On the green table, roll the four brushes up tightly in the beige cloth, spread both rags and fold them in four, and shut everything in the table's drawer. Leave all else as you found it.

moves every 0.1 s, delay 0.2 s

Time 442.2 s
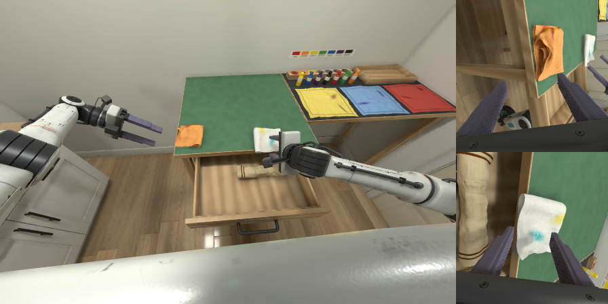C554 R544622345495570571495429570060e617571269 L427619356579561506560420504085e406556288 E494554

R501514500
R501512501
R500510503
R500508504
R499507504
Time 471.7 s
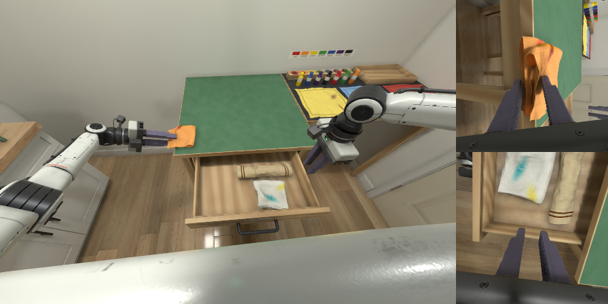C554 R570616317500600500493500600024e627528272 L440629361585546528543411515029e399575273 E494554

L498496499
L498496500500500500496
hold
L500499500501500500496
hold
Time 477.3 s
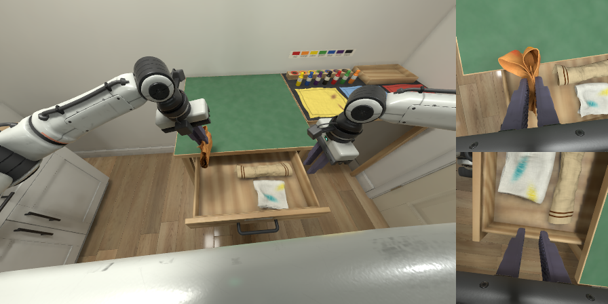C554 R570616317500600500493500600024e627528272 L479601334519595523597479507012e401553286 E494554

L525505480
L525505480e517503507
L524506481e517502507
L524507482
L523508483
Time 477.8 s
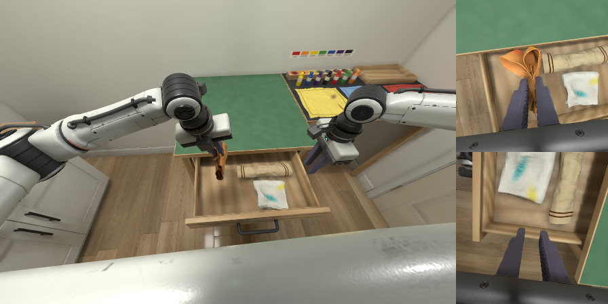C554 R570616317500600500493500600024e627528272 L494604322518595523598480506012e411556290 E494554

L521509483
L519509484
L519509486500500501500
L518512487499500500500
L517516487
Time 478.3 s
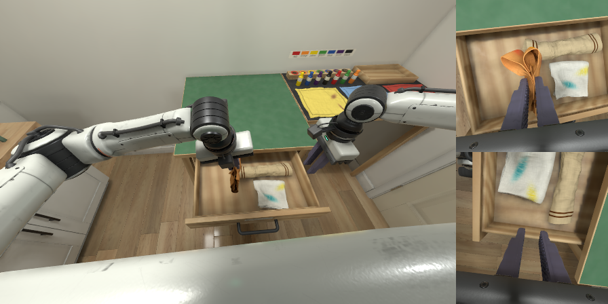C554 R570616317500600500493500600024e627528272 L506608313518596523598480506012e422559293 E494554

L515520488
L514522489499500499500
L511522492
L507521494499500498500
L504519497500500498500
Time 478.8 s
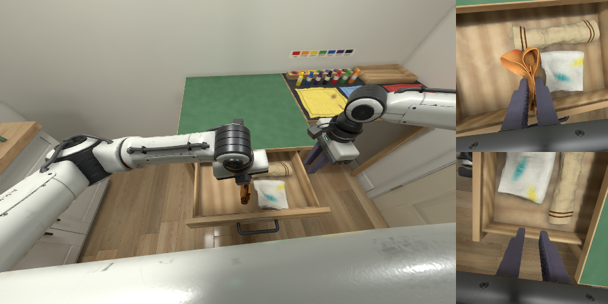C554 R570616317500600500493500600024e627528272 L515618306519596522598480507012e428566291 E494554

L501517499500500498500
L500515500500500497500e492504496
L499514500500500497500e492504496
L499512501501500497500
L499513500501500497500
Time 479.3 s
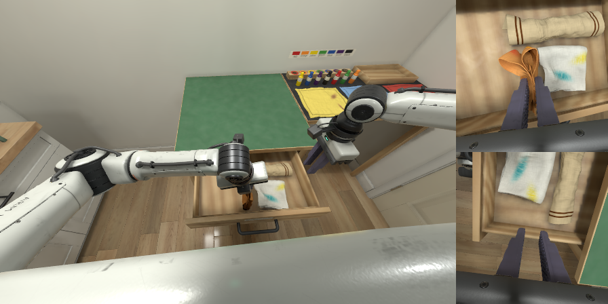C554 R570616317500600500493500600024e627528272 L516628305523595521597475507012e426570288 E494554

L497512500500500495500
L494511500500500493500
L491510499501500492500
L489510499501500493500
L489508499500500494500
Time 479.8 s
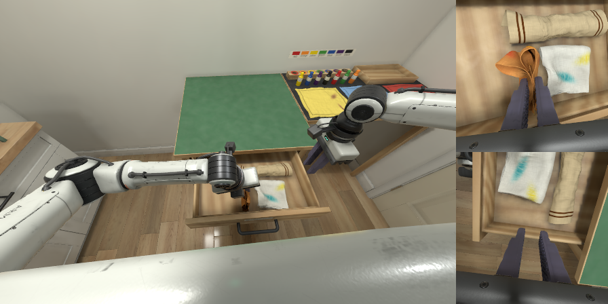C554 R570616317500600500493500600024e627528271 L514635305532592522594466507012e417575283 E494554

L490507500500500495500
L490506499500500496500
L490506499500500496500
L489505499501500496500
L489505499501500496500
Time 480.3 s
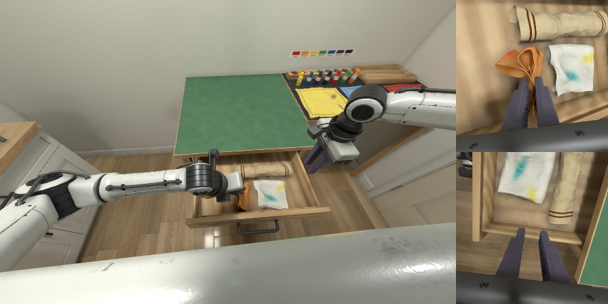C554 R570616317500600500493500600024e627528272 L508639304541588523590457506012e406577276 E494554

L490505499500500496500
L490505500500500496500
L489505500500500496500
L489506499500500497500
L489506499500500497500
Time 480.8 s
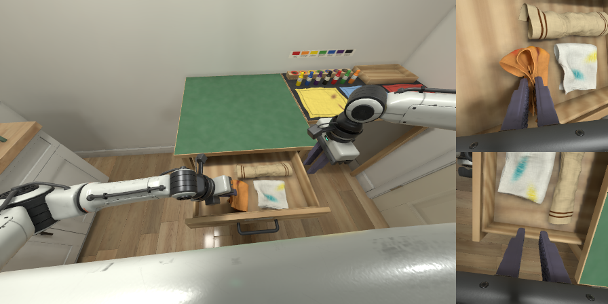C554 R570616317500600500493500600024e627528272 L503642304547585523587450506012e399577271 E494554

L489505499500500497500e488495492
L489505499500500497500e489495492
L489506500500500497500e489497491
L489506499500500498500e490497491
L490505499500500498500e491497492
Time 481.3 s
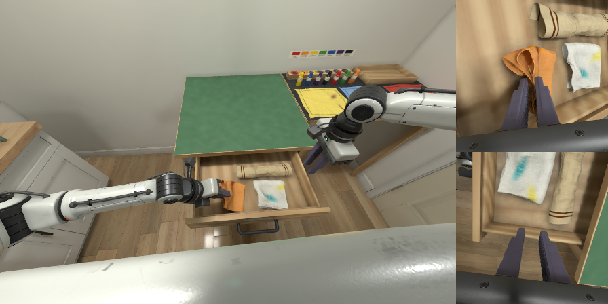C554 R570616317500600500493500600024e627528272 L497645304553582523583445506012e390575264 E494554

L494503499e494498495
Le498500498
L500500500
hold
L500501500
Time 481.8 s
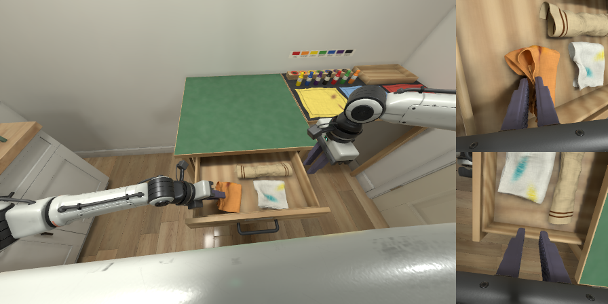C554 R570616317500600500493500600024e627528272 L493647303555580523582443506012e388574262 E494554

L500503500
L499506500
L498507500
L498507500
L498507500
L498506500
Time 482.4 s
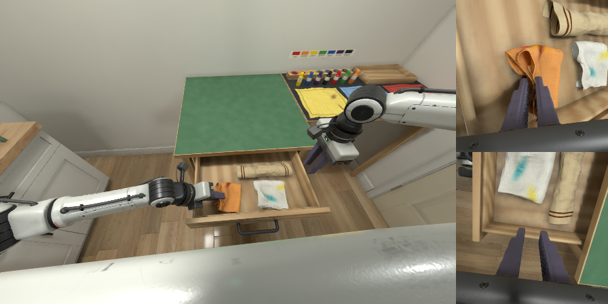C554 R570616317500600500493500600024e627528272 L492650303555580523582443506012e388575261 E494554

L499504500
hold
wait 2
L500499500500500500517
L501499500
hold
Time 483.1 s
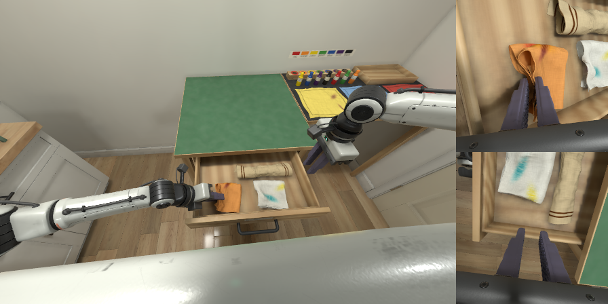C554 R570616317500600500493500600024e627528272 L492652303555580523582443506012e388576261 E494554

hold
hold
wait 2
L500499500
hold
L501499500
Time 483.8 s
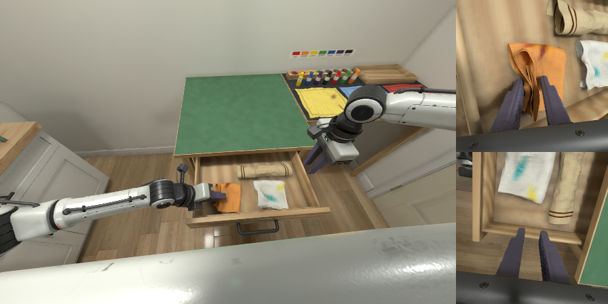C554 R570616317500600500493500600024e627528272 L492652303555580523582443506029e388576261 E494554

L501499500
L501499500
L500499500
hold
hold
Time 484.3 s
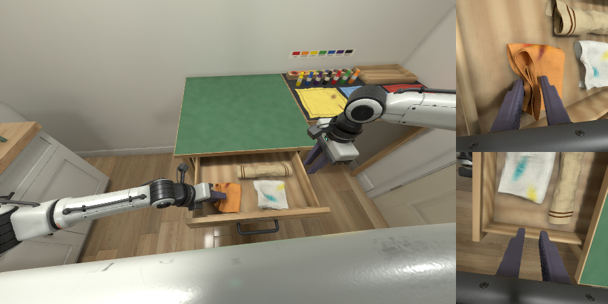C554 R570616317500600500493500600024e627528272 L493651303555580523582443506029e388576261 E494554

L500500500
hold
L498499500
L495498499
L493498499500500501500
L493497499500500502500
L493497499500500502500
L493496499500500502500
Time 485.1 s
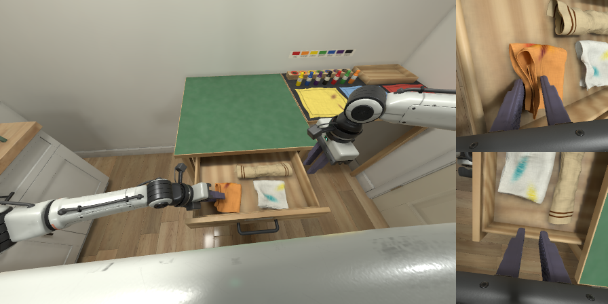C554 R570616317500600500493500600024e627528272 L491650303554581523582443506029e387575260 E494554

L493495499500500502500e496493502
L493495500500500502500
L494495499500500503500
L494494499500500503500
L494492500500500503500
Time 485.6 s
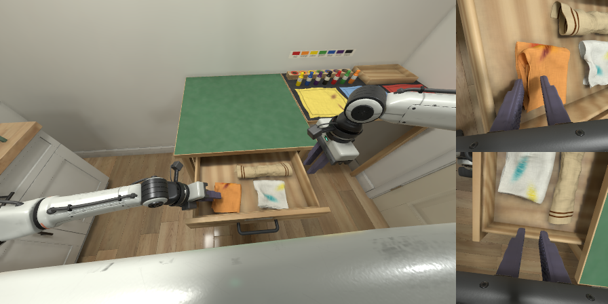C554 R570616317500600500493500600024e627528272 L486647303551583523585447506029e385571261 E494554

L494491499499500502500
L493489499499500502500
L492485500500500502500
L492483500
L492481499500500501500
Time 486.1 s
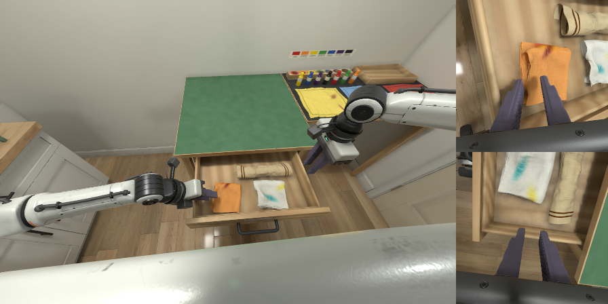C554 R570616317500600500493500600024e627528272 L483642302547585523587451506029e382568261 E494554

L492482500
L493484501
L494485502
L495486502
L497490502
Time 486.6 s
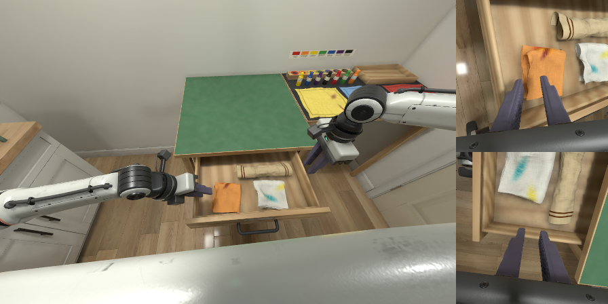C554 R570616317500600500493500600024e627528272 L478632302545586523588452506029e378562259 E494554

L498496502
hold
L500500500
hold
R491501495499500500497 L494494499499500501540
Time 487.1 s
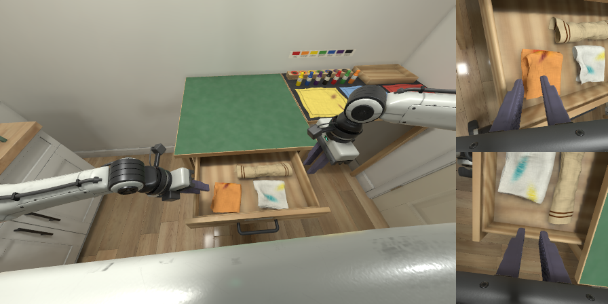C554 R570616317500600500493500600024e627528272 L477629303545586523588452506029e377560259 E494554

R476504485 L483483499497501502540
R465506477498500499500e486497521 L476476499496502502540e485474492
R463507475e483497524 L473476498496502502540
R465507475498500500500e482501523 L472478498496502502522
R466509473497500501500e480504523 L471481497496502501500
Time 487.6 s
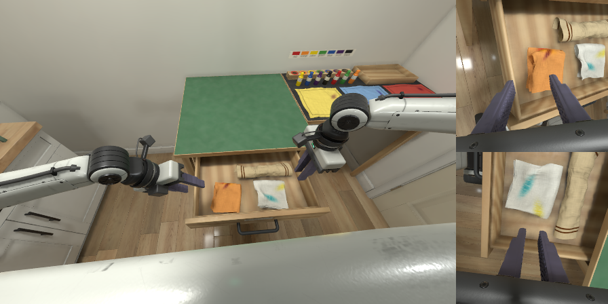C554 R557619309501600498493502600021e621527280 L468620302543588518589455506069e372551256 E494554

R466509472497500501500e477504524 L469483497496502502500
R465510471497500500500 L464484498495502504500
R465512470 L461485498495502504500
R465513468498500501500 L459487497495502504500
R470513468497500501500 L464489497496502504500
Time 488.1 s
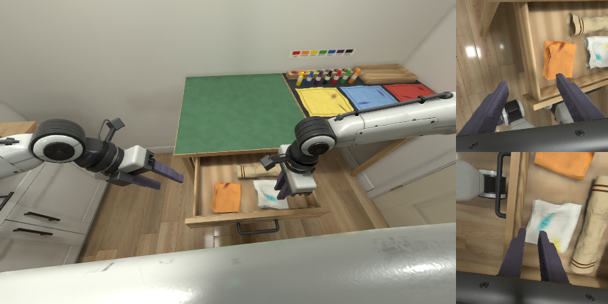C554 R540623295501600494493506600021e611529291 L451610301540591510591459507080e367543248 E494554

R476512471 L473492498496502504500
R483510473 L484496499496501504500
R489508475501500501500 L493499500
R494507478502500501500
R497507482503500500500
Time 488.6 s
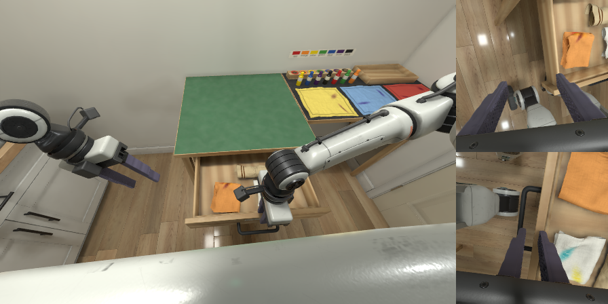C554 R526630277501600492493508599021e593538303 L436606300534594502594466507080e364539241 E494554

R499508488503500500500e490506504 L501500500
R500509494504500500500
R502510497504500500500
R502511499504500501500
R502512499504500501500
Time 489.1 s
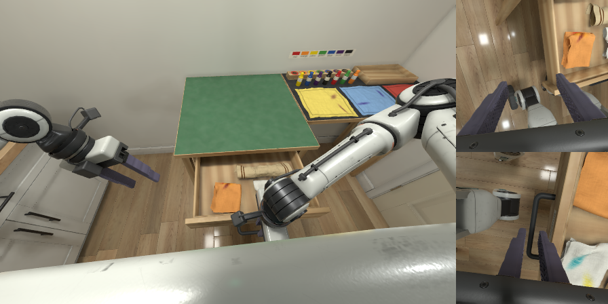C554 R525635271500600499493501600021e588543305 L436606300534594502594466507080e365539242 E494554

R502513500504500500500
R501515500504500500500
R501516500503500500500
R501512500502500500500
hold
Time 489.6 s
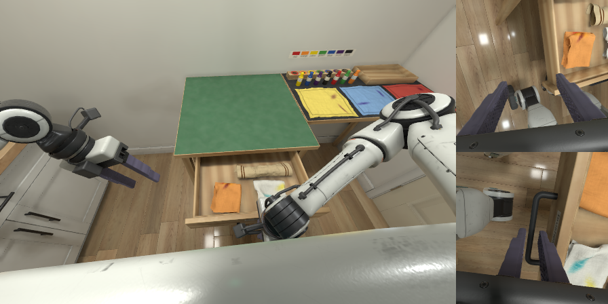C554 R526643271500600506493494600021e587550304 L436606300534594502594466507080e365539242 E494554

R500501500
hold
hold
R500506501501500500500
R500513501
R500516501502500500500
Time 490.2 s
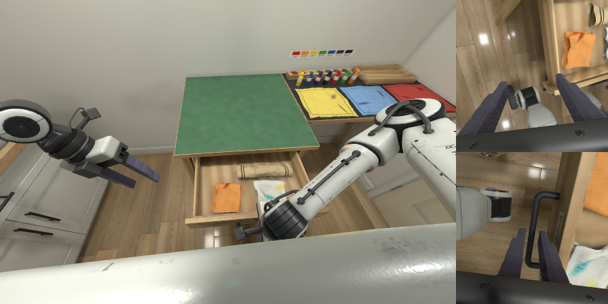C554 R526645271500600508493492599021e586552303 L436606300534594502594466507080e365539242 E494554

R500515502
R500515501502500501500
R500514501
R500508501501500500500e502509496
hold
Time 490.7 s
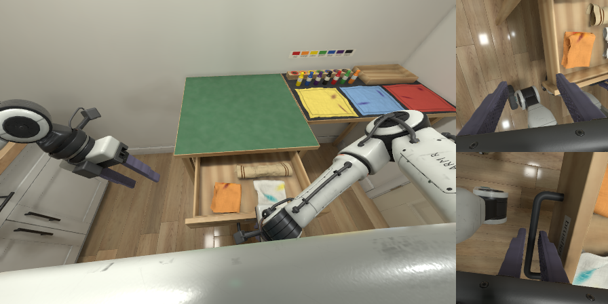C554 R526654272499599510493489599021e585558302 L436606300534594502594466507080e365539242 E494554

R500500500
hold
R500500499500500500495
hold
R500500500500500500495
R500500500500500500495
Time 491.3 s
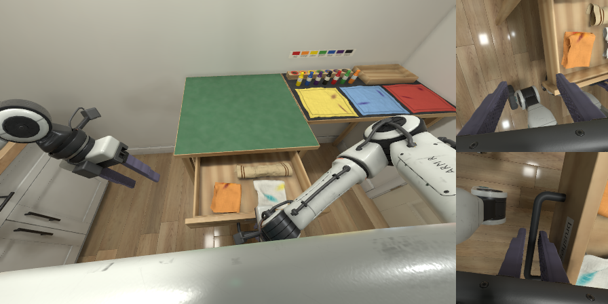C554 R526654272499599511493489599016e586559301 L436606300534594502594466507080e365539242 E494554

hold
R500500499500500500496
hold
hold
hold
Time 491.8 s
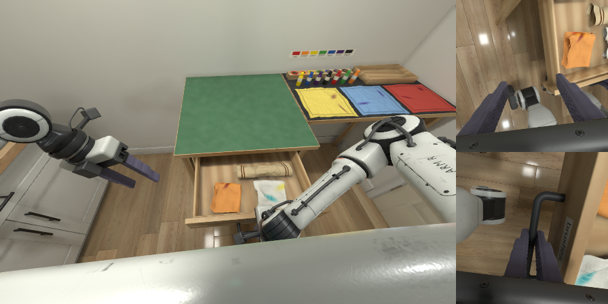C554 R526654272499599512492488599012e586559301 L436606300534594502594466507080e365539242 E494554

hold
R500500502
R499500506501501500500
R499500509502501501500
R499500513503501501500
R498500519505501501500
R498500524506501500500
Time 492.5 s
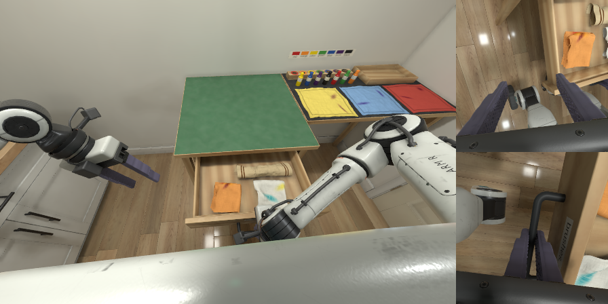C554 R526654273499599512492488599012e586559301 L436606300534594502594466507080e365539242 E494554

R498500525506501500500
R498500525506501500500
R498500527505501501500
R498500530505501501500
R498500531506501500500
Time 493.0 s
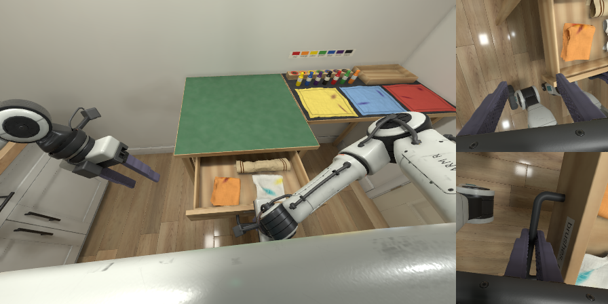C554 R526654280499599517492483598012e586557302 L436606300534594502594466507080e365539242 E494554

R498500531506501500500e498493503
R498500531506501500500e498491504
R498500531505501500500e499494502
R498500530505501500500e500496501
R498500531506501500500e500497501
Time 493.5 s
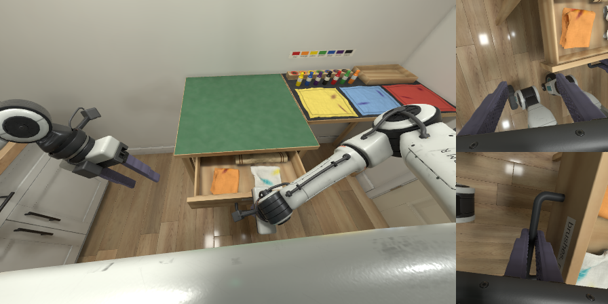C554 R525654293498597522492477597012e587553303 L436606300534594502594466507080e365539242 E494554

R498500531506501501500e500496501
R498500531505501501500
R498500531505501500500
R498500532506501500500
R498500531
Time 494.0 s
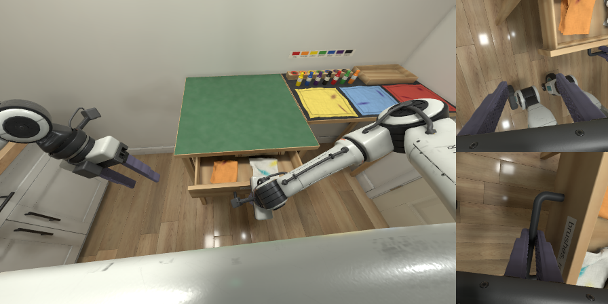C554 R524654305498596528492472596012e587551304 L436606300534594502594466507080e365539242 E494554

R498500531505501500500
R498499530506501500500
R498499530505501501500
R498499531505501501500
R498499531505501500500e495498502
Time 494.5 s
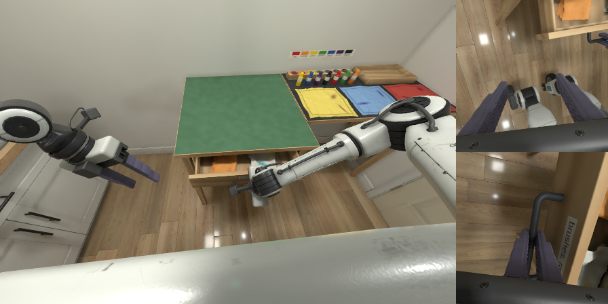C554 R523654317497594533492467594012e587550304 L436606300534594502594466507080e365539242 E494554

R498499530505501500500e494497503
R499499529505501501500e495498502
R499499526505501501500
R499499522
R499499520504501500500
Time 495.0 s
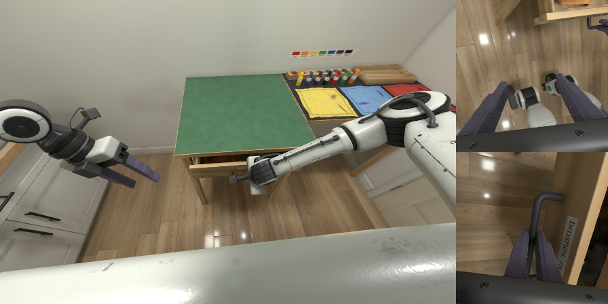C554 R522654328497592538493462592012e585548305 L436606300534594502594466507080e365539242 E494554

R499499520
R499499520503501500500
R499499520503501500500
R500499519
R500499517503501500500
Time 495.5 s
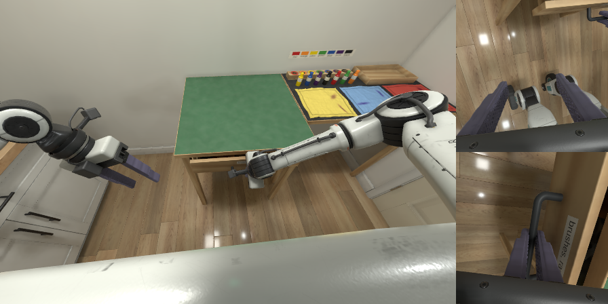C554 R521654334497591540493459591012e584548305 L436606300534594502594466507080e365539242 E494554

R500499516
R500499516
R500499516
R500499515503501500500
R500499512
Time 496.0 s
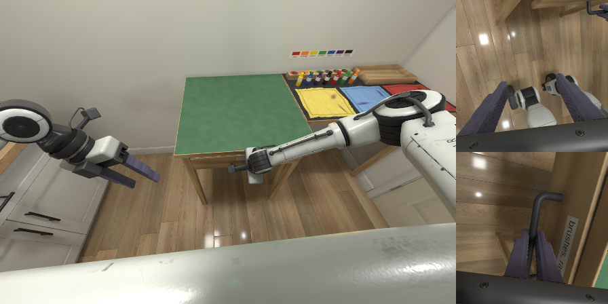C554 R521654339497591541493459591012e583548306 L436606300534594502594466507080e365539242 E494554

hold
hold
R500499510
R500499511
R500499512
R500499512
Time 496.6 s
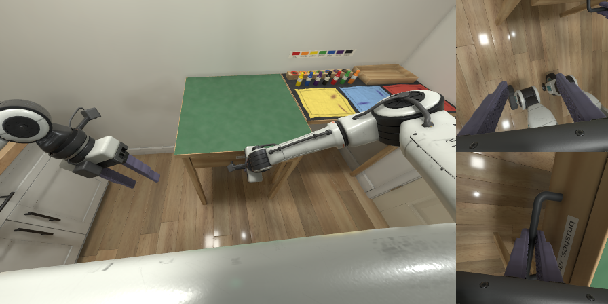C554 R521654340497591542493458590012e583548306 L436606300534594502594466507080e365539242 E494554

R500499512
R500499512
R500499512
R500499512
hold
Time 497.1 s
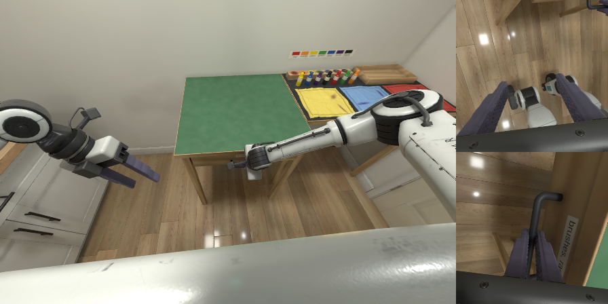C554 R521654342497591542493458590012e582548306 L436606300534594502594466507080e365539242 E494554

hold
hold
hold
hold
R500499509
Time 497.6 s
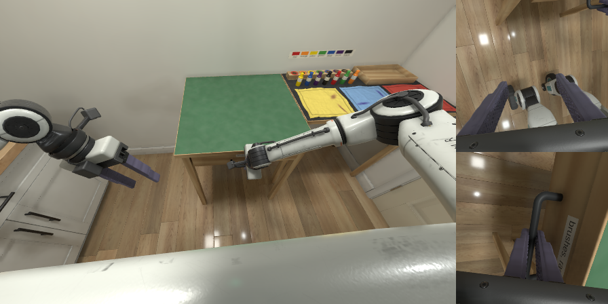C554 R521654342497591542493458591012e582548306 L436606300534594502594466507080e365539242 E494554

R501499506
R501499503
R501499501
R501499500
Re498498501
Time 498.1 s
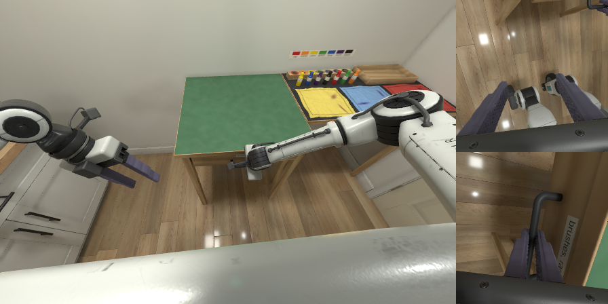C554 R521654342497590543493457590012e583548305 L436606300534594502594466507080e365539242 E494554

hold
hold
R501499500500501500513
hold
hold
hold
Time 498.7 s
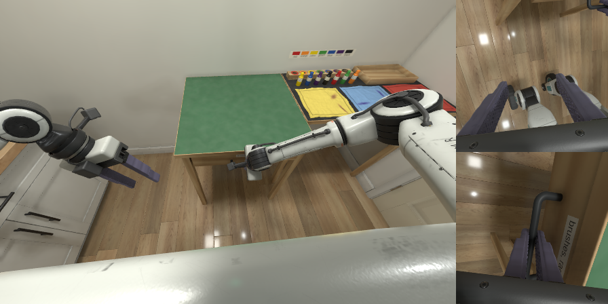C554 R521654342497590543493457590012e583548306 L436606300534594502594466507080e365539242 E494554

hold
hold
R500494496
R500486493
R500483492
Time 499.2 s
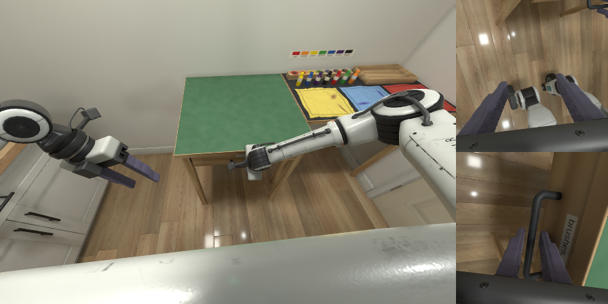C554 R521654342497590543493456590025e583548306 L436606300534594502594466507080e365539242 E494554

R501483492
R501483492
R500484493
R500491495
hold
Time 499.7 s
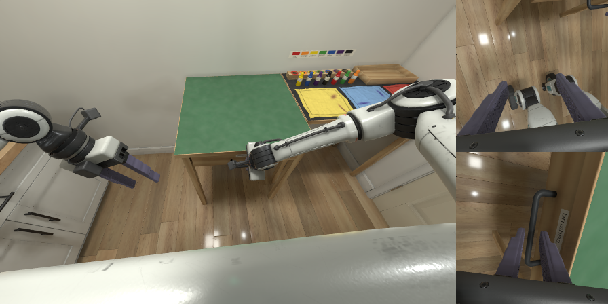C554 R521644337497590544494456590025e587542305 L436606300534594502594466507080e365539242 E494554

hold
hold
hold
R506488493498500500500
R513475486496500500500e517478495
R517471485496500500500e519474493
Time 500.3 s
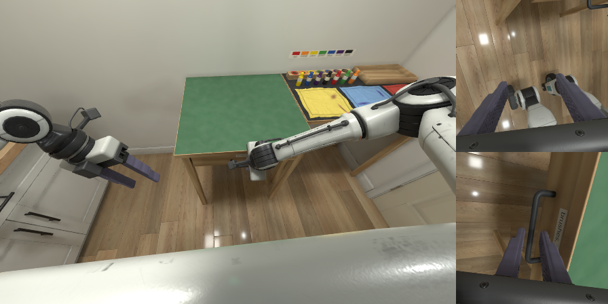C554 R523641335497591542494458590025e589540305 L436606300534594502594466507080e365539241 E494554

R517472484496500499500e521478491
R516472484495500499500e521480489 Le500499500
R514474485495500500500e520481488
R509485491e512488492
R503495498
